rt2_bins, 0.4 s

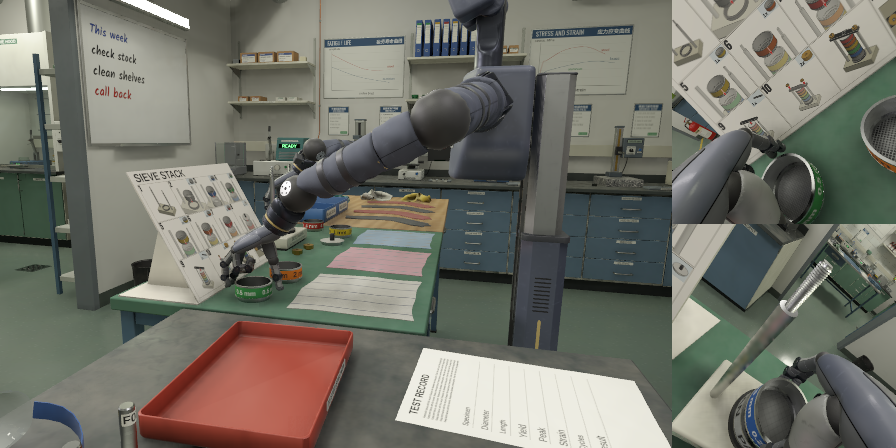R 650 -55 929, 0 0 -100, 100 -1 0, 70, tips 15 5 125, 24 90 126, 6 91 126, -10 43 56, -22 42 51. L 518 448 854, 0 0 -100, -100 0 0, 96, tips 15 9 124, 23 -103 125, 6 -104 125, -10 -40 66, -21 -39 59. Base. Camera 117 1311 1150, 25 -95 -18, -97 -25 1

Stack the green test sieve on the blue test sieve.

0 128 128 123 128 128 128 108 128 129 127 128 128 128 128 127 127 128 128 128 128 128 128 128 128 128 128 128 128 0 128 128 128 128 128 128 128 128 128 128 128 128 128 128 128 128 128 128
